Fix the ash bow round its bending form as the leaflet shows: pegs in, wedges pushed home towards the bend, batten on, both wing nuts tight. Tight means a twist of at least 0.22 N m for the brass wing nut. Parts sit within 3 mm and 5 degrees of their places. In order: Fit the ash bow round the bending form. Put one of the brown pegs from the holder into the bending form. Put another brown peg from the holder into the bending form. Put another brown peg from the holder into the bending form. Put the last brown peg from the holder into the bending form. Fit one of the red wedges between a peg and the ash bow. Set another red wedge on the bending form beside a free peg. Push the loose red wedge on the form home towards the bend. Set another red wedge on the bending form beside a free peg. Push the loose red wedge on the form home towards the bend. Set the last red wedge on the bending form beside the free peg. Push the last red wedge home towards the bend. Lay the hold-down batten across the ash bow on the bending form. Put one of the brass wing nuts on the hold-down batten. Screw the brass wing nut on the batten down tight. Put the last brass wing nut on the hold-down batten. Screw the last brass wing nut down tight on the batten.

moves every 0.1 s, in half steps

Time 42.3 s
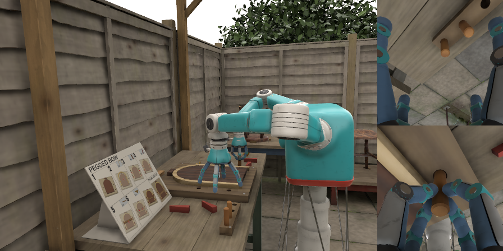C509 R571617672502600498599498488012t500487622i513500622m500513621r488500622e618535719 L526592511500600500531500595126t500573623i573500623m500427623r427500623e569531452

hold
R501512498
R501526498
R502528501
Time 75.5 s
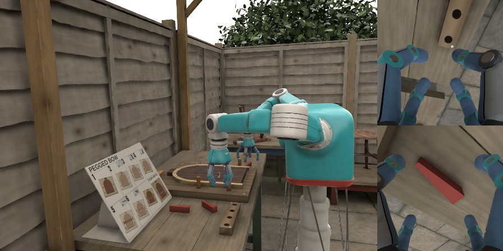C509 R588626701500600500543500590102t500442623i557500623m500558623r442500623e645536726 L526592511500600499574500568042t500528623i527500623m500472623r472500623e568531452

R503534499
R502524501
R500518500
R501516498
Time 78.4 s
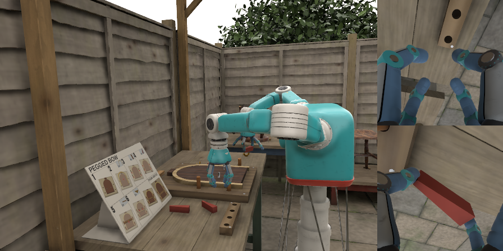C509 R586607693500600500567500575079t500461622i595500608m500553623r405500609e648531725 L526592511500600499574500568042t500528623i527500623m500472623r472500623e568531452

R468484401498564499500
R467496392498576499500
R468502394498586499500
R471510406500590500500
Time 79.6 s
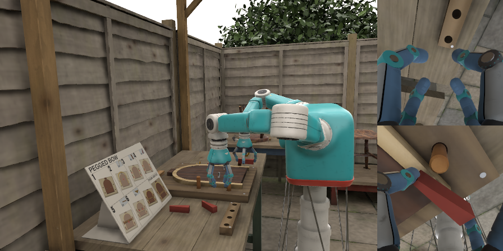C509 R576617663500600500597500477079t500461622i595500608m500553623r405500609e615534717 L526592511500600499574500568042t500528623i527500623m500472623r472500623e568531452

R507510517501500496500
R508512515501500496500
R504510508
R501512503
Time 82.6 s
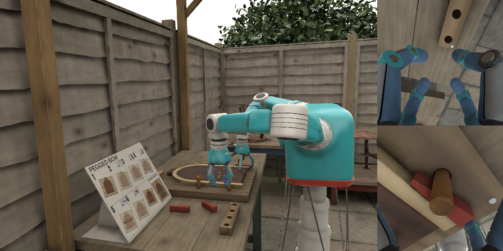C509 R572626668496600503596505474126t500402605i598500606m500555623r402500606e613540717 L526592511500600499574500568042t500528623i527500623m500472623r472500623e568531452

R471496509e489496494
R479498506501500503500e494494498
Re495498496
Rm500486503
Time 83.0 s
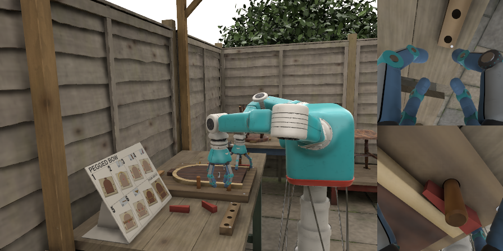C509 R568626669496600504596505473126t500402605i598500606m500568620r402500606e611540717 L526592511500600499574500568042t500528623i527500623m500472623r472500623e568531452

hold
hold
R484496505502500507500
R474496508502500511500
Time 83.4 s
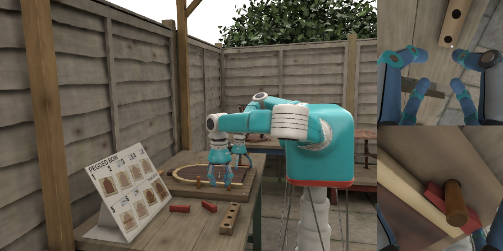C509 R568626669494600504596507473126t500402605i598500606m500571619r402500606e611540716 L526592511500600500574501568042t500528623i527500623m500472623r472500623e568532452

R473496510
R478498509502502507500
R482498504
R486496504
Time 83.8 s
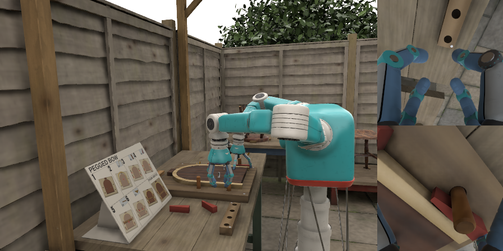C509 R565626670491599505596510473126t500402605i598500606m500580616r402500606e611540716 L526592511500600500574501568042t500528623i527500623m500472623r472500623e568532452

hold
hold
R477496507502500507500
R467496510503500510500
R469498511
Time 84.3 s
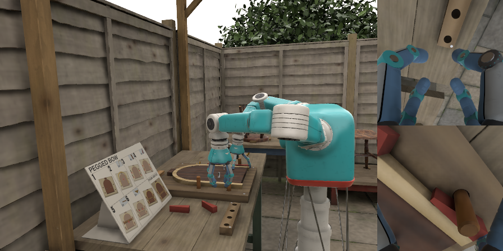C509 R563626670489599506596512473126t500402605i598500606m500582615r402500606e611540716 L526592511500600500574501568042t500528623i527500623m500472623r472500623e568532452

R474498508
hold
hold
hold
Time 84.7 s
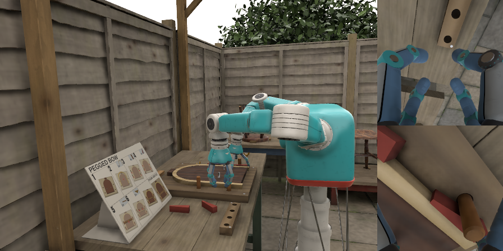C509 R562626671489599506595512473126t500402605i598500606m500582615r402500606e610541716 L526592511500600500574501568042t500528623i527500623m500472623r472500623e568532452

R481498506
R479498506
R481498506
hold
hold
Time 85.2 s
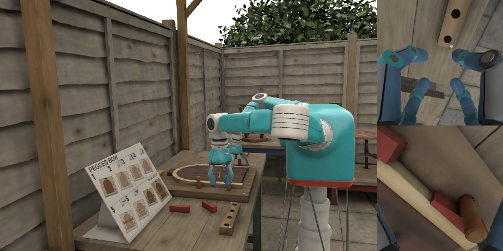C509 R561626671489599506596512473126t500402605i598500606m500583614r402500606e610541716 L526592511500600500574501568042t500528623i527500623m500472623r472500623e568532452

R504498499t500527517i466500517m500483509r534500517 L475514523501514498500t500509500i509500500m500491500r491500500
R526496492t500537518i462500517r538500517 L454528548501528498500t500517500i517500500m500483500r483500500
R540492488r532500512 L440538564500538500500t500524500i524500500m500476500r476500500
R548486489t500517504i482500503r526500507e516486508 L436540571499542502500t500522500i524500500m500477500r477500500e423532558
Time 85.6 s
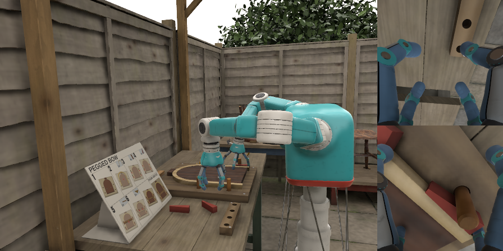C509 R565624669486599505595515473124t500434623i566500623m500571621r422500618e613540717 L518597519501600500584500554071t500543624i541500623m500459623r458500623e557536459

R539468496t500507501i493500501r516500505e519474506 L435542573499546502500r484500500
R521446507t500504500i496500500r512500503e524462504 L433542574501546503500i509500500
R522432535500500494500e556462517 L431546574502546501500
R538428563497500490500t500500501i499500500m500498500r503500500e589462524 L433544572500546500500
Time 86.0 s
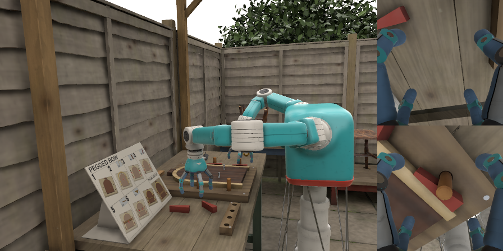C509 R571615672488599506595513473111t500442623i558500623m500566623r440500623e621533720 L503607535501600500597499523100t500557624i558500623m500443623r443500623e542544474

R546432581495500490500t500501502i484500500m500482502r517500501 L435544573499546502500m500499500
R549438586495500490500t500496500i499500500m500497500r501500500 L438546570501544503500
R548440588495500490500t500501499i503500500m500497500 L447552558501538503500
R547442586495500490500t500506499i495500500m500491500r506500500 L457552545499530502500
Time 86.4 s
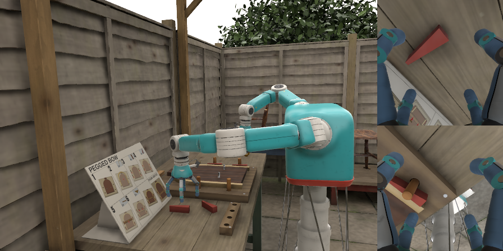C509 R581601690495600502596505472106t500440624i554500624m500559624r446500624e644528724 L490618550501600500600499491101t500557624i558500623m500443623r443500623e533553492

R545446579496498492500t500502499i504500499m500499499r497500499 L476532526499516502500
R536454567498498493500
R523472539i506500500
Rt500499500 L503496499
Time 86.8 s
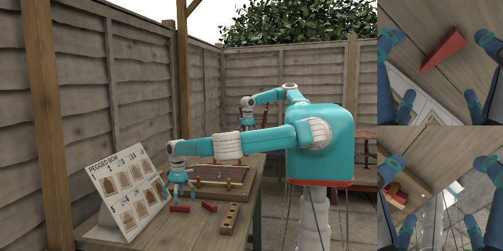C509 R589593703500600500596500473101t500442623i556500623m500557623r444500623e657527723 L487622553500600500599500484101t500557624i558500623m500443623r443500623e532556497

R502498501r498500500 L502498501500500500500
hold
L503500499
L500516500500502500500
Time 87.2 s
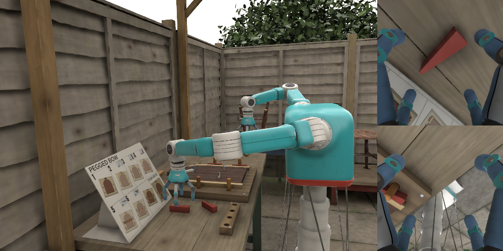C509 R589593703500600500596500473102t500442623i557500623m500558623r442500623e657527723 L487623553500600500599500484101t500557624i558500623m500443623r443500623e532556497

L497532501
L500532500
L501524498
L503518499
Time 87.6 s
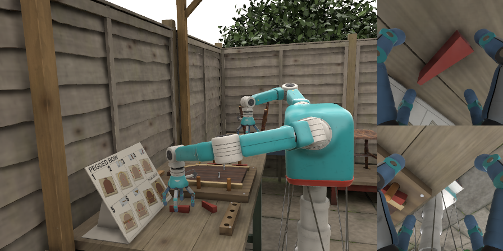C509 R589593703500600500596500473102t500442623i557500623m500558623r442500623e657527723 L487629554500600500599500483101t500557624i558500623m500443623r443500623e532560499

L502514501
L500510500
L500506500
hold
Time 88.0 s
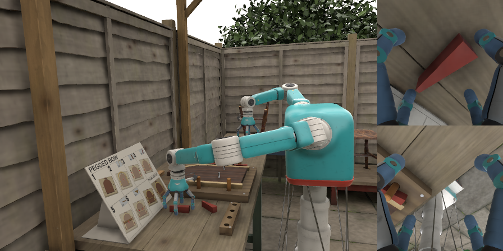C509 R589593703500600500596500473102t500442623i557500623m500558623r442500623e657527723 L487632554500600500599500483101t500557624i558500623m500443623r443500623e532561499

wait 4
L503496499
hold
hold
L501496498
hold
Lt500491500i506500501m500509500r493500501
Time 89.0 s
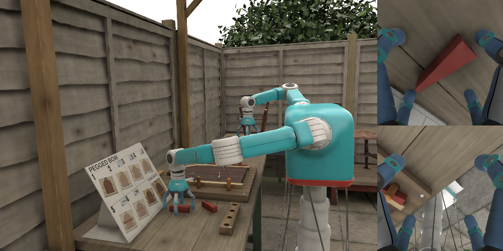C509 R589593703500600500596500473102t500442623i557500623m500558623r442500623e657527723 L487632553500600500599500483101t500557624i558500623m500443623r443500623e532561499

Lt500484500i512500498m500516500r489500499
Li520500494r480500494
Li520500492r480500492
Lt500488498i519500491m500512499r480500491
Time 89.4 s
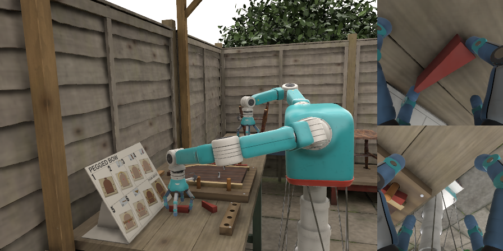C509 R589593703500600500596500473102t500442623i557500623m500558623r442500623e657527723 L487632553500600500599500483081t500546624i576500620m500452624r425500620e532561499

Lt500484496i515500492m500514499r485500492
Li511500493r489500493
Li509500495m500516499r491500495
Lt500489497i507500496m500518498r493500496
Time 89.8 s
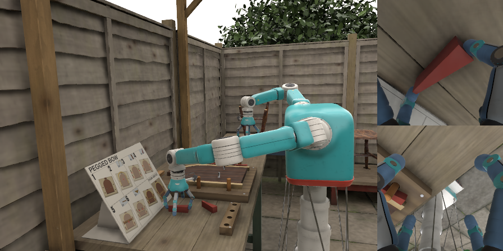C509 R589593703500600500596500473102t500442623i557500623m500558623r442500623e657527723 L487632553500600500599500483080t500543622i591500611m500449623r409500611e532561499

Li506500496m500519498r494500496
hold
hold
L502466501500502500500
L502430501
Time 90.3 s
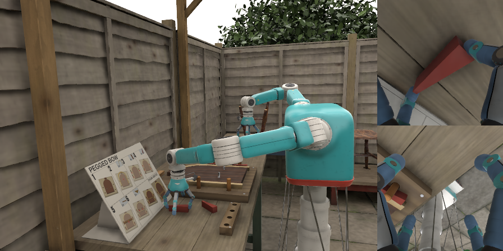C509 R589593703500600500596500473102t500442623i557500623m500558623r442500623e657527723 L487630553500600500599500483080t500543622i597500607m500450623r403500608e532560499

L502400501502504501500
L502388501500506500500
L503384505500508500500
L510390514500508500500
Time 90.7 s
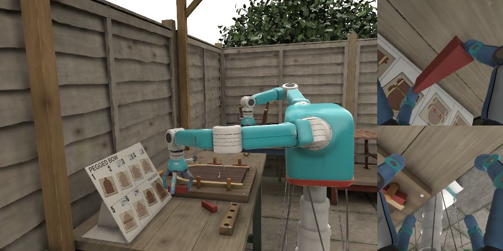C509 R589593703500600500596500473102t500442623i557500623m500558623r442500623e657527723 L487608554500600500598500479080t500543622i597500607m500450623r403500607e532549497

L534426543500508500500
L557466576500506500500
L568490593500506500500
L569496595500506500500
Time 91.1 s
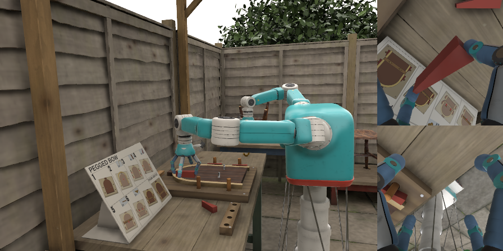C509 R589593703500600500596500473102t500442623i557500623m500558623r442500623e657527723 L497598567500600500596500474080t500543622i597500607m500450623r403500607e531545503

L569498595501508498500e493492563
L569498595501508498500e494496568
L567496595500506500500e496502573
L567502590500506500500e500504574
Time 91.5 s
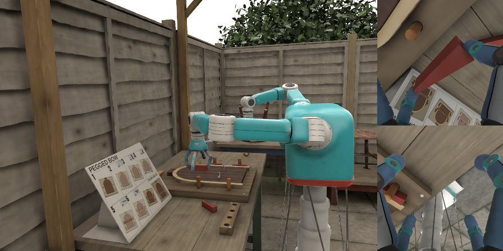C509 R589593703500600500596500473102t500442623i557500623m500558623r442500623e657527723 L512598588500600500595500469080t500543622i597500607m500450623r403500607e529544517

L558524579502508501500
L545550560502508501500
L525572532500506500500
L509576510
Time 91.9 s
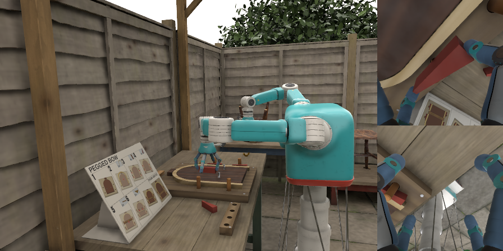C509 R589593703500600500596500473102t500442623i557500623m500558623r442500623e657527723 L521608601500600500593500464080t500543622i597500607m500450623r403500607e530549529

L503550499
hold
hold
hold
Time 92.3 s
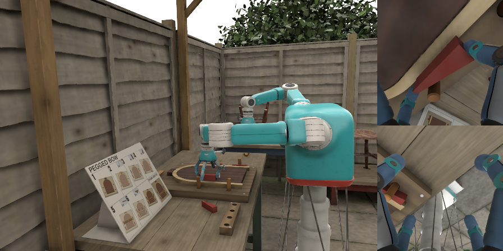C509 R589593703500600500596500473102t500442623i557500623m500558623r442500623e657527723 L521615601500600500593500464080t500543622i597500607m500450623r403500607e530553529

L498504489502502501500
L494512481
L494514481
L497510490499500502500
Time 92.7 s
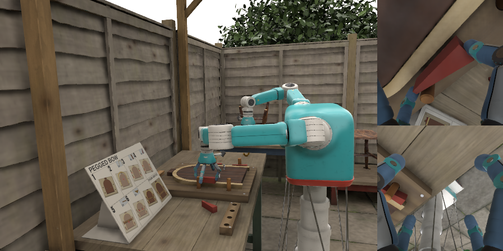C509 R589593703500600500596500473102t500442623i557500623m500558623r442500623e657527723 L520617598500600501593501463080t500543622i597500607m500450623r403500607e530554526

L499510496
L503514499
L503520499
L502522501
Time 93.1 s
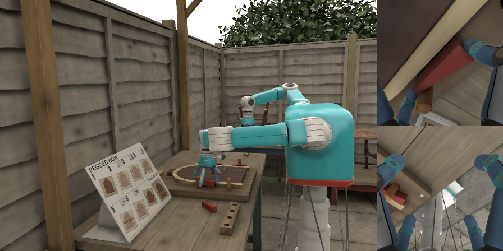C509 R589593703500600500596500473102t500442623i557500623m500558623r442500623e657527723 L520621597499600500593501463080t500543622i597500607m500450623r403500607e530556526

L500518500
L500512500
L503506499
L503500499
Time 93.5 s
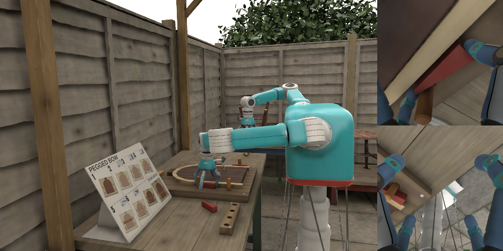C509 R589593703500600500596500473102t500442623i557500623m500558623r442500623e657527723 L520624598499600501593501463080t500543622i597500607m500450623r403500607e530558526

hold
hold
Lt500499500i501500499m500493501r498500499
Lt500499500m500485499
Lt500499500m500480496
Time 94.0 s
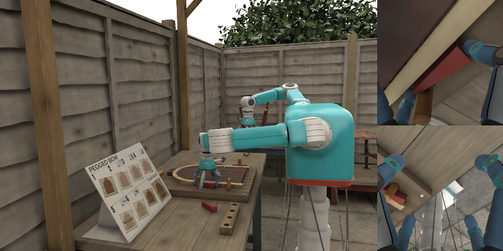C509 R589593703500600500596500473102t500442623i557500623m500558623r442500623e657527723 L520624598499600501593501463088t500543622i597500607m500441624r401500606e530558526

Lm500480494
Lt500501500m500480493
Lm500484494
Lm500488495
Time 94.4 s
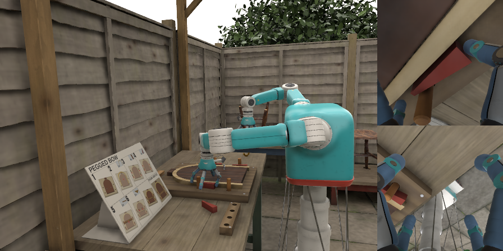C509 R589593703500600500596500473102t500442623i557500623m500558623r442500623e657527723 L520624598499600501593501463110t500543622i597500607m500419616r401500606e530558526

Lm500490495
Lm500491496
Lm500493496
Lm500493496
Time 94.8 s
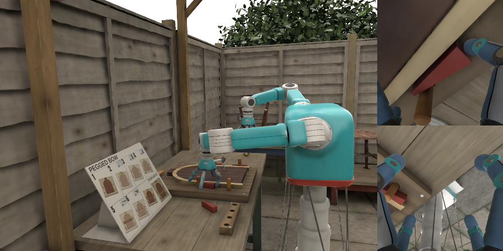C509 R589593703500600500596500473102t500442623i557500623m500558623r442500623e657527723 L520624598499600501593501463121t500544622i597500607m500409612r401500606e530558526

Lm500493495
L498498499501500503500
L485498506503496510500m500496497
L471498509505494516500
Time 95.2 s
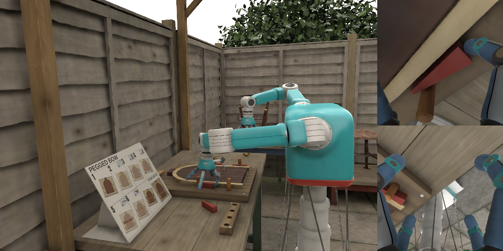C509 R589593703500600500596500473102t500442623i557500623m500558623r442500623e657527723 L517624598495600502593506465126t500544622i597500607m500403607r401500606e530558526

L464496513504494512500
L462496512
L466496512
L467496510501498503500
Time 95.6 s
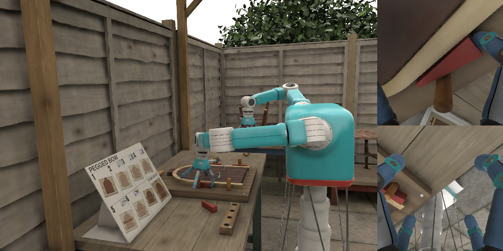C509 R589592703500600500596500473102t500442623i557500623m500558623r442500623e657527723 L511624601492600503594509467126t500556622i597500607m500402606r401500606e530558529

L472498507501498504500
L477498507
L484498505
L489498502
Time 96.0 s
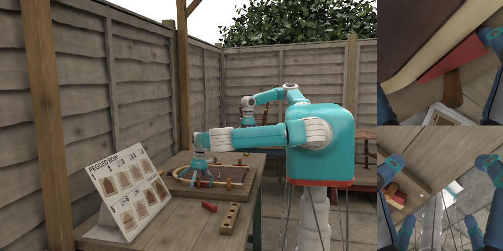C509 R589592703500600500596500473102t500442623i557500623m500558623r442500623e657527723 L508624602491600503594509467126t500560621i597500607m500402606r401500606e531558531

hold
hold
L486498504
L482498504
hold
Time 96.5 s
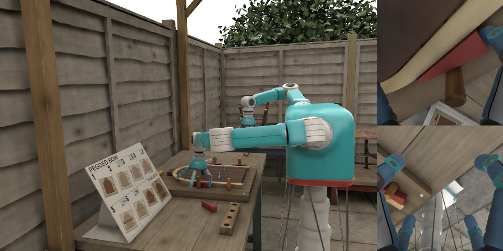C509 R589592703500600500596500473102t500442623i557500623m500558623r442500623e657527723 L507624602491600503594509467126t500561621i597500607m500402606r401500606e531558532

hold
L489498502503500505500
hold
hold
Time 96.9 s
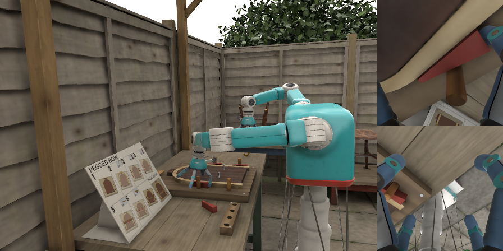C509 R589592703500600500596500473102t500442623i557500623m500558623r442500623e657527723 L507624602491600503594510467126t500562621i597500607m500402606r401500606e531558531

L487500502
L484500503
hold
L487498502
L487498502
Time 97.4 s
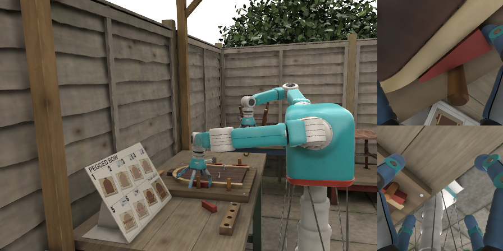C509 R589592703500600500596500473102t500442623i557500623m500558623r442500623e657527723 L507624602491600503594510467126t500564621i597500607m500402606r401500606e531558532

hold
L489498501t500489503i477500514m500524515r524500515
L503498497t500502503i463500516m500538517r538500517
L517496493
L527494490t500503501i475500507m500522505r521500504
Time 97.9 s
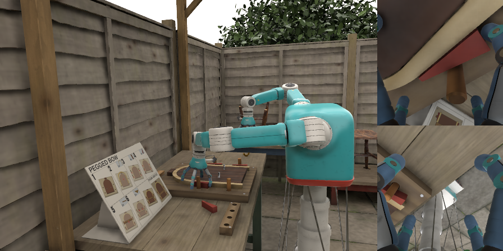C509 R589593703500600500596500473102t500442623i557500623m500558623r442500623e657527723 L508623602490599504594511467119t500565623i577500618m500432622r432500622e530557530

L528486486t500497501i484500507m500507503r506500503
L519466487497502501500t500482502i469500506m500523503r522500503
L510450484498508499500t500466500i452500498m500543496r543500497
L510458451497522497500t500459495i442500487m500556486r556500487
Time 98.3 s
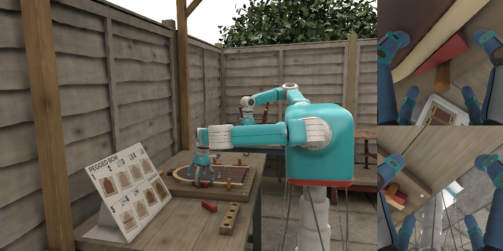C509 R589593703500600500596500473102t500442623i557500623m500558623r442500623e657527723 L511617599489599504593511465079t500549625i545500625m500457626r456500626e530553526

L513478412496536494500t500513498i513500498m500485498r486500498
L514494389494542492500t500522500i517500502m500483502r483500502
L517504388494544492500t500518500i531500503m500470502r469500503
L516510389494544492500t500508498i520500498m500480498r480500498
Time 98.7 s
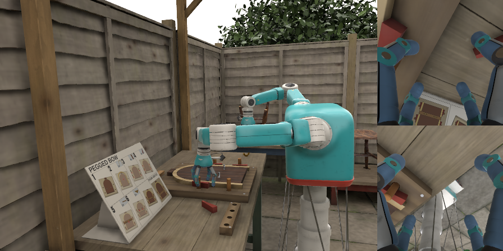C509 R589593703500600500596500473102t500442623i557500623m500558623r442500623e657527723 L514615578495600503580506440084t500554624i543500624m500457624r457500625e530551506

L515516393494542492500i515500499m500485499
L512526407496536494500
L510532427495530496500
L506522458496518499500
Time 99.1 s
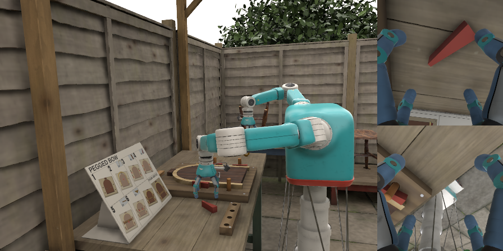C509 R589593703500600500596500473102t500442623i557500623m500558623r442500623e657527723 L517621559500600501560501420102t500558623i557500623m500442624r443500623e534552490

hold
hold
L502496501
L502498501
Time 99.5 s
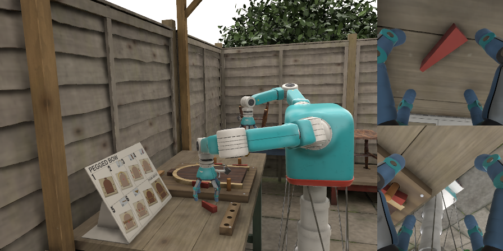C509 R589593703500600500596500473102t500442623i557500623m500558623r442500623e657527723 L517622557500600500558500419102t500558623i557500623m500442623r443500623e535552488

L502508501
L504520501
L504524501500498500500
L504524501
